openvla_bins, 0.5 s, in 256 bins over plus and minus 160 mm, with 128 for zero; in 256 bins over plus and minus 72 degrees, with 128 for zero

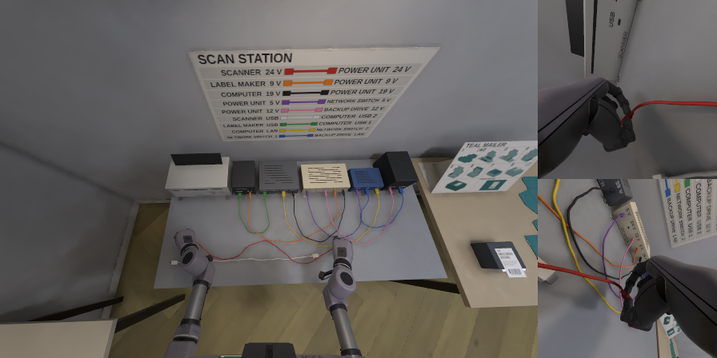R 332 310 822, 50 23 84, -5 -96 29, 0, tips 14 36 108, 22 57 110, 5 44 62, -12 42 55, -28 39 51. L -398 291 838, -63 40 66, 12 90 -42, 0, tips 16 -36 108, 22 -57 109, 5 -45 62, -12 -43 56, -28 -40 51. Base. Head 0 66. Camera 934, 0 -41 -91

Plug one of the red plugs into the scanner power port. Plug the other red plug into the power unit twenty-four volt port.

108 68 146 127 108 100 1 130 138 121 127 119 119 128 128 128 128 129 128 128 129 128 191 114 130 125 156 132 1 126 138 136 128 120 136 128 127 127 128 128 127 128 127 127 128 128 128 128 128
